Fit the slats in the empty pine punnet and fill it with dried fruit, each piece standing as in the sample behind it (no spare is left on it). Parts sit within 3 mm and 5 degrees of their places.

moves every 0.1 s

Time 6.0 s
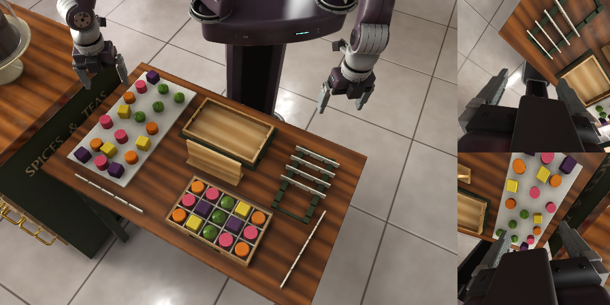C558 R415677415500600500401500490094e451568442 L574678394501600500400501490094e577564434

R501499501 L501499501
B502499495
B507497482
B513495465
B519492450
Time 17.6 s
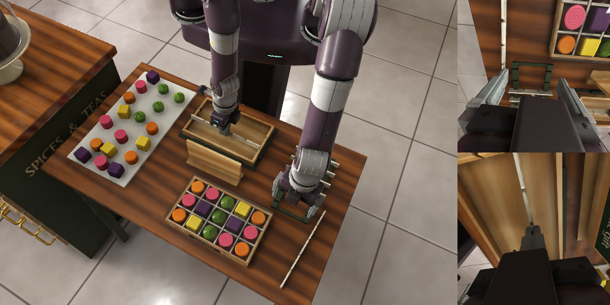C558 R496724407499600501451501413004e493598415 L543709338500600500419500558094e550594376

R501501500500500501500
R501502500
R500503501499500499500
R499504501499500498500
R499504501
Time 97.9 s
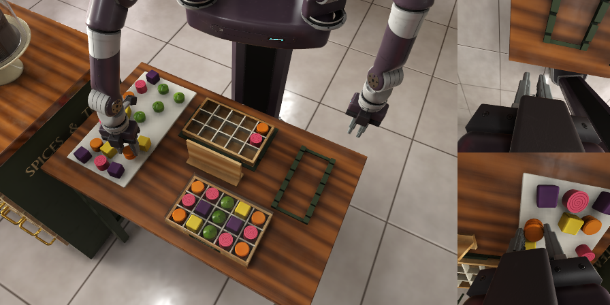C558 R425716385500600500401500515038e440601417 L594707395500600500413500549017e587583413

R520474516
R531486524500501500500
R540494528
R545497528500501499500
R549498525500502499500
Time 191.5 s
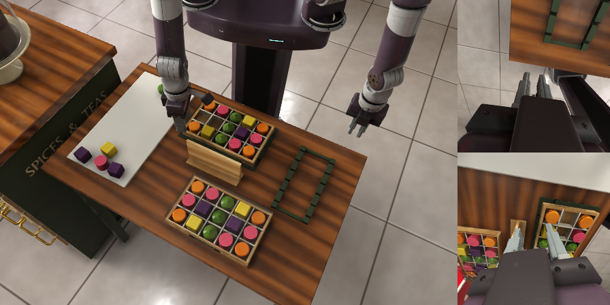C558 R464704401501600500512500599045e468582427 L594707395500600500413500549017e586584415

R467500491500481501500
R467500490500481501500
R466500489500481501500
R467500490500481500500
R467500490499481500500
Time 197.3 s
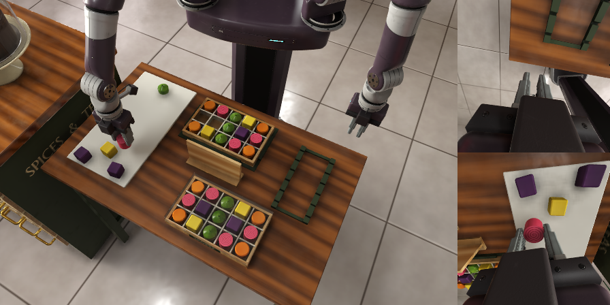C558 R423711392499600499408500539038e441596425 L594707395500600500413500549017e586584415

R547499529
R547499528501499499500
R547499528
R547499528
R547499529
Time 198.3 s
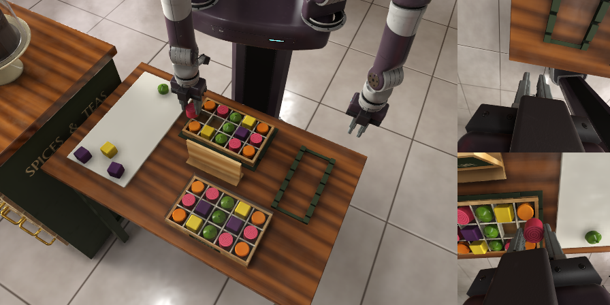C558 R472711422499600500407499537038e470584428 L594707395500600500413500549017e586584415

R526509515
R516516508e513516500
R507516504e505516493
R501513501
R499507500
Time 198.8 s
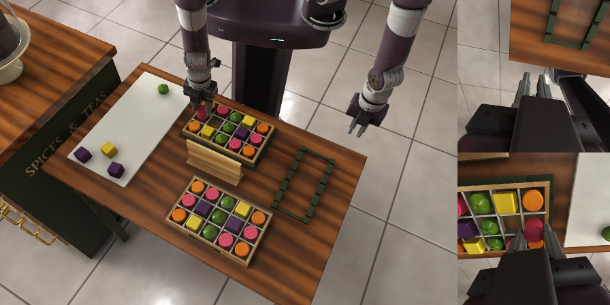C558 R478718425500600500407500537038e478591426 L594708395500600500413500549017e586584415

hold
hold
hold
hold
hold
R499500501
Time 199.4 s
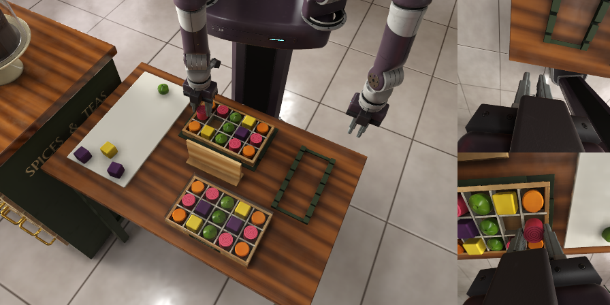C558 R478718425500600500407500537038e477592426 L594707395500600500413500549017e586584415

hold
hold
hold
R499504501
R499508502
R499511502
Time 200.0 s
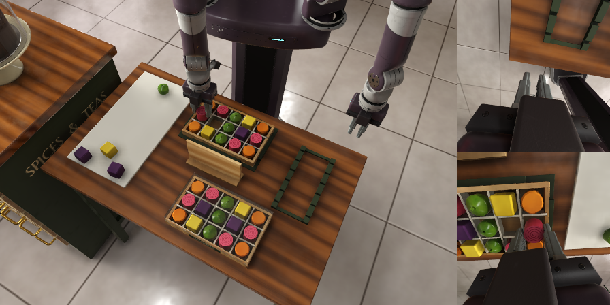C558 R478720425500600500407500537038e477594425 L594707395500600500413500549017e586584415

R500511501
R500509501
R500506501
R499503501
hold
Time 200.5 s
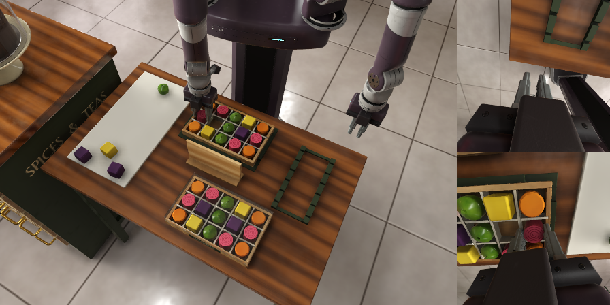C558 R478725425500600500407500537038e477598423 L594707395500600500413500549017e586584415

hold
hold
R500500501499500500503
hold
R500495501500500500500
R500486501
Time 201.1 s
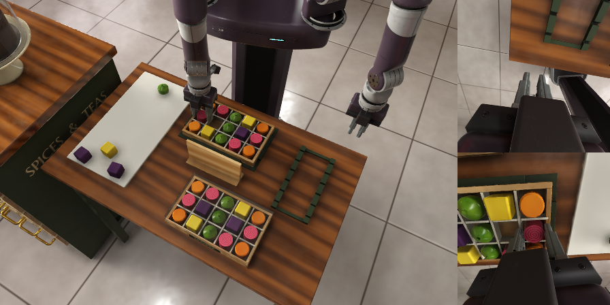C558 R478724425500600500407500537041e477597423 L594708395500600500413500549017e586584415

R496481499
R490480494
R481485486e482486498 Le500500501
R469493476
R461499471500499500507
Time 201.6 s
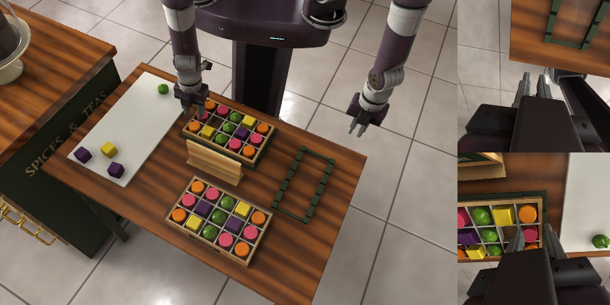C558 R470716418500600500407500537041e470590424 L594707395500600500413500549017e586584415

R459500468
R458499467
R457499467
R457500467
R457500467500499501500
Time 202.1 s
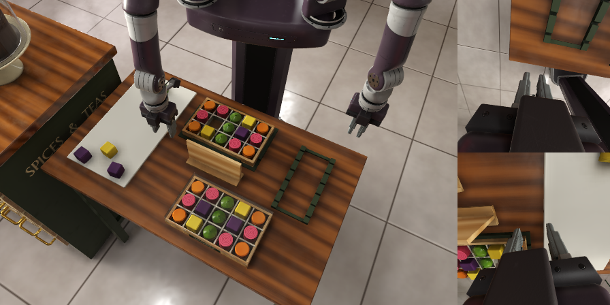C558 R450716402501600500407501536048e454594422 L594707395500600500413500549017e586584415

R458500467
R458500467
R458499467
R458499467499499500500
R461500470
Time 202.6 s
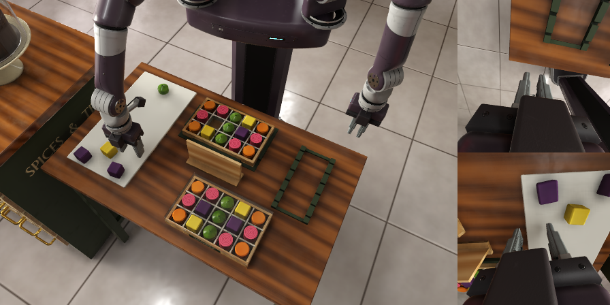C558 R425716382501600500406501535048e443603419 L594707395500600500413500549017e586584415

R467501474
R476504481
R486507489
R494507495
hold
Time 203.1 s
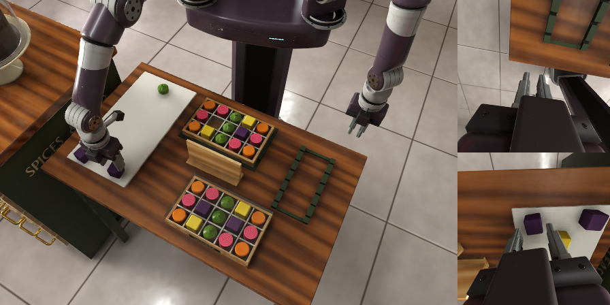C558 R414718373501600500406501534048e437614417 L594707395500600500413500549017e586584415

hold
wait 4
R501499501
hold
hold
hold
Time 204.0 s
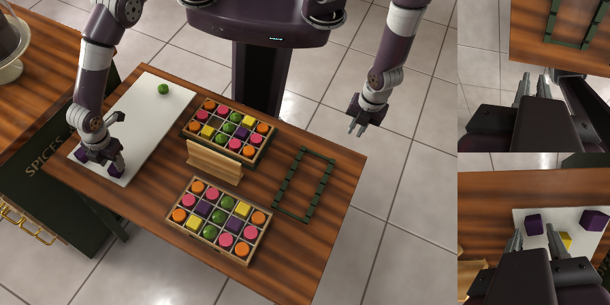C558 R414719373500600500406500534048e438614417 L594707395500600500413500549017e586584415

R500506500
R500513500
R500515501
R500511501
R500505501
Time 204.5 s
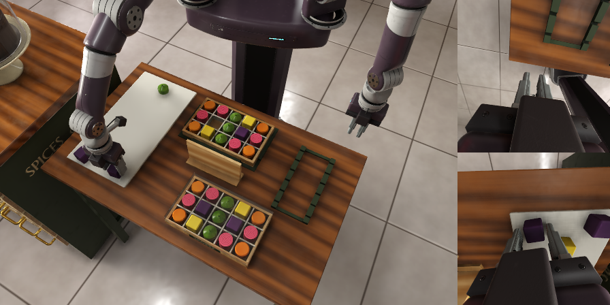C558 R414724373500600500406501534048e437619416 L594707395500600500413500549017e586584415

R501501501
hold
R500499501500500500487
hold
hold
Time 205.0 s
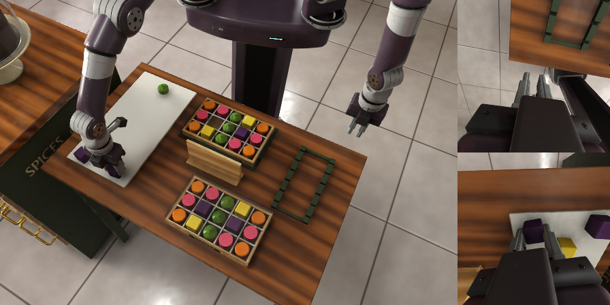C558 R414725373500600500406500534036e437620416 L594707395500600500413500549017e586584415

R500499501500500501497
hold
R501499501500500500500
Re497499496
hold
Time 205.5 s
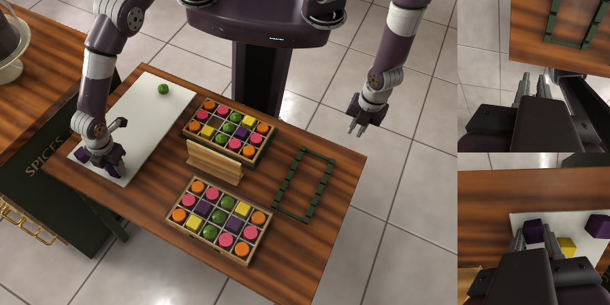C558 R414725373500600500406500534036e437619416 L594707395500600500413500549017e586584415

hold
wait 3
R500499502
hold
hold
hold
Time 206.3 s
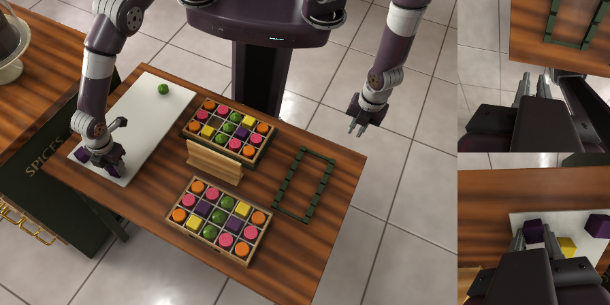C558 R414725373500600500406500534036e437619416 L594707395500600500413500549017e586584415

R500491501
R501481501
R503471502500498500500
R507466505500496500500
R516473510500492500500
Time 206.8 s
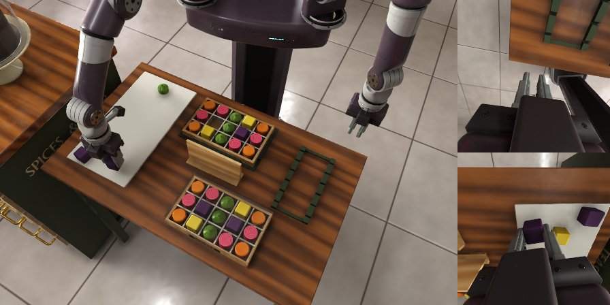C558 R415715374500600500405500532036e439609417 L594707395500600500413500549017e586584415

R524484515500487500500
R530493519501484500500
R533497521501482499500
R534498522501482499500
R534499522500482500500
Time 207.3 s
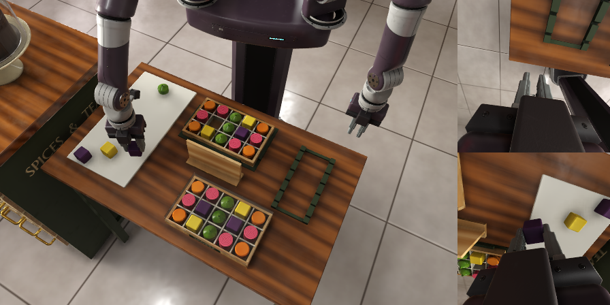C558 R433710384500600500400500500036e447596420 L594707395500600500413500549017e586584415

R534499522500481500500
R533499521500482499500
R533499521501482499500
R534499521501482500500
R534499522500482500500
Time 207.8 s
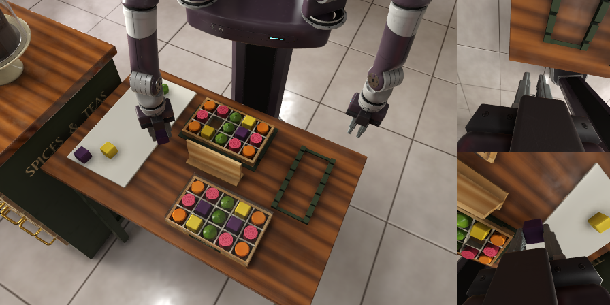C558 R451710396499600500406499466036e457590422 L594707395500600500413500549017e586584415

R534499522500482499500
R534499521501482499500
R533499521501482500500
R533500521500482500500
R534499521500482499500
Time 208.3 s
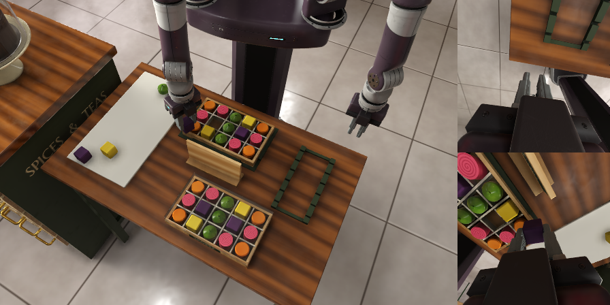C558 R469710407499600500423499436036e469586423 L594707395500600500413500549017e586584415

R534499521500482499500
R533500521500482500500
R531500520500483500500
R528502519501485499500
R522510515501488499500
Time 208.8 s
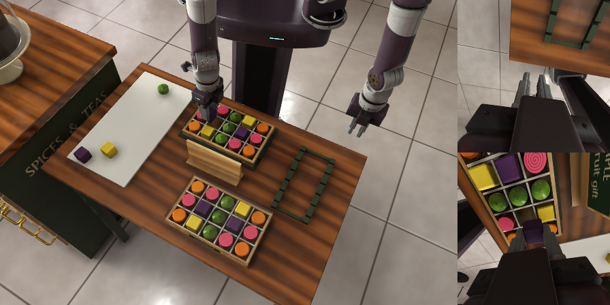C558 R486711417500600500446500416036e483584426 L594707395500600500413500549017e586584415

R515517510500491500500
R507517506
R502514503
R500507502500500500500
R499501501
